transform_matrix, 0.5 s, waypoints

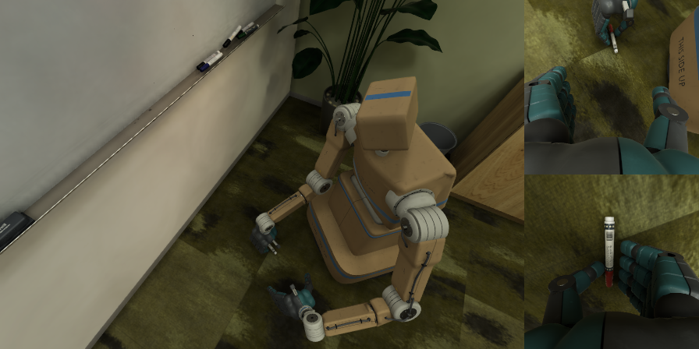R 535 -89 28, -3 -2 -100, 92 38 -4, 28, tips 0 -27 179, 43 26 183, 14 26 183, -14 26 183, -43 26 183. L 500 209 169, 2 -69 -72, -97 -20 17, 156, tips 0 93 180, 43 -90 184, 14 -90 184, -14 -90 184, -43 -90 184. Camera 718 432 1478, -16 -55 -82, -96 27 1
right matrix: -0.385 0.922 -0.035 0.535 0.923 0.385 -0.017 -0.089 -0.002 -0.039 -0.999 0.028; gripper: 0.028; thumb: 0.000 -0.027 0.179; index: 0.043 0.026 0.183; middle: 0.014 0.026 0.183; ring: -0.014 0.026 0.183; little: -0.043 0.026 0.183
left matrix: 0.261 -0.965 0.016 0.500 -0.697 -0.200 -0.689 0.209 0.668 0.169 -0.725 0.169; gripper: 0.156; thumb: 0.000 0.093 0.180; index: 0.043 -0.090 0.184; middle: 0.014 -0.090 0.184; ring: -0.014 -0.090 0.184; little: -0.043 -0.090 0.184

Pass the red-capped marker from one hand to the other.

right matrix: -0.383 0.923 -0.024 0.534 0.924 0.383 -0.012 -0.090 -0.002 -0.026 -1.000 0.024; gripper: 0.012; thumb: 0.000 -0.016 0.177; index: 0.043 0.019 0.182; middle: 0.014 0.019 0.182; ring: -0.014 0.019 0.182; little: -0.043 0.019 0.182
left matrix: 0.261 -0.965 0.016 0.500 -0.697 -0.200 -0.689 0.209 0.668 0.169 -0.725 0.168; thumb: 0.000 0.093 0.181; index: 0.043 -0.091 0.184; middle: 0.014 -0.091 0.184; ring: -0.014 -0.091 0.184; little: -0.043 -0.091 0.184
